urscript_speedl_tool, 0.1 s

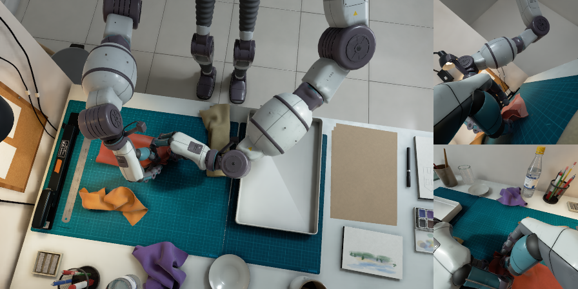R -183 984 235, 43 86 26, -10 34 -94, 1, tips 21 47 153, 30 67 154, 6 69 154. L -161 998 279, -69 72 0, 67 64 -38, 36, tips 21 -30 153, 30 -87 155, 6 -86 155. Base. Camera 1038, 1 96 29, 100 -1 0

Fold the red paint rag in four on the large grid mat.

speedl(in_tool([-0.001, 0.013, 0.002, 0.00, 0.00, 0.00]), a=5) # right
rq_move(255) # right
set_thumb([0.000, 0.000, 0.000]) # right
set_index([0.000, 0.000, 0.000]) # right
set_middle([0.000, 0.000, 0.000]) # right
speedl(in_tool([0.000, 0.000, 0.000, 0.00, 0.00, 0.00]), a=5) # left
rq_move(172) # left
set_thumb([0.000, 0.000, 0.000]) # left
set_index([0.000, 0.000, 0.000]) # left
set_middle([0.000, 0.000, 0.000]) # left
set_base([0.000, 0.000, 0.00])
